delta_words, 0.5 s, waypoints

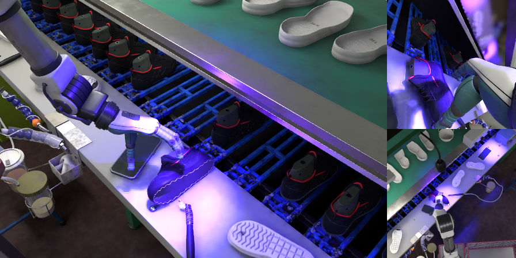R -91 652 600, 29 90 -33, 95 -24 19, 96, tips 15 -12 123, 21 106 124, 4 106 125, -13 107 122. Camera 1552, 0 68 73, 100 0 0

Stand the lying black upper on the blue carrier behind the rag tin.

R right 16 up 2 near 5 tipaway 14 cw 31 tipright 15
